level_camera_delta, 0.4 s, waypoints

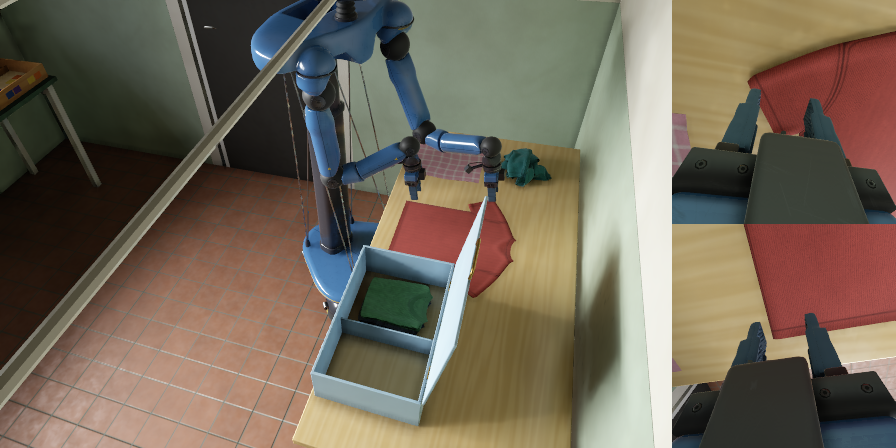R 228 1390 1568, 14 99 -5, -33 0 -94, 44. L 527 1390 1539, 16 98 -6, -34 0 -94, 49. Base. Camera 1469, -5 70 71, 100 7 0

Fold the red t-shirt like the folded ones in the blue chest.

R488562504503500511500 L497562504501499504500 B500500500
